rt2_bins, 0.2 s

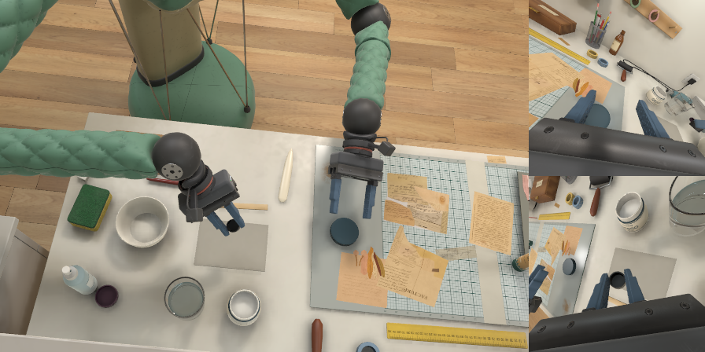R 732 -382 106, 60 15 -79, -25 -90 -36, 27. L 868 -161 102, 64 -70 -31, -64 -71 29, 72. Camera 962 -574 1020, -27 32 -91, 65 76 7

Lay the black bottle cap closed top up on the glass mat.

0 137 145 142 152 141 118 200 123 130 140 99 127 128 103
